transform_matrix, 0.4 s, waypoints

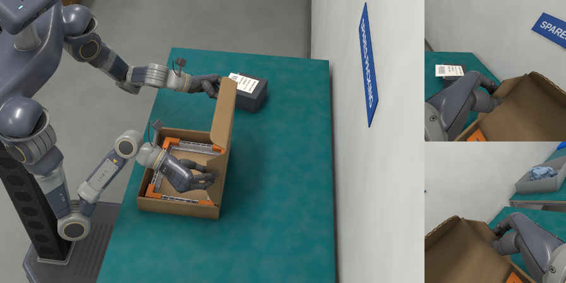R 539 -152 220, 81 40 -42, 44 -90 0, 0, tips 15 41 123, 24 53 126, 5 53 125, -11 43 56, -22 42 51. L 553 158 216, 78 -46 -43, -51 -86 1, 0, tips 18 -40 124, 28 -53 126, 9 -52 125, -10 -42 56, -22 -42 51. Base. Camera 659 -1022 1295, -9 68 -73, 99 13 0
right matrix: 0.381 0.440 0.813 0.539 0.187 -0.898 0.399 -0.152 0.905 0.000 -0.425 0.220; gripper: 0.000; thumb: 0.015 0.041 0.123; index: 0.024 0.053 0.126; middle: 0.005 0.053 0.125; ring: -0.011 0.043 0.056; little: -0.022 0.042 0.051
left matrix: 0.373 -0.507 0.777 0.553 -0.213 -0.862 -0.459 0.158 0.903 0.005 -0.429 0.216; gripper: 0.000; thumb: 0.018 -0.040 0.124; index: 0.028 -0.053 0.126; middle: 0.009 -0.052 0.125; ring: -0.010 -0.042 0.056; little: -0.022 -0.042 0.051
base: 0.000 0.000 0.000

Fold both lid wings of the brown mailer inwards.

right matrix: 0.389 0.407 0.826 0.537 0.170 -0.914 0.369 -0.138 0.905 -0.004 -0.425 0.218; thumb: 0.018 0.064 0.112; index: 0.020 0.036 0.118; middle: 0.005 0.039 0.118; little: -0.021 0.041 0.052
left matrix: 0.365 -0.500 0.785 0.554 -0.212 -0.866 -0.453 0.150 0.906 -0.001 -0.422 0.216; thumb: 0.020 -0.068 0.111; index: 0.019 -0.036 0.118; middle: 0.005 -0.041 0.118; ring: -0.010 -0.043 0.055; little: -0.021 -0.042 0.051
base: 0.000 0.000 0.001
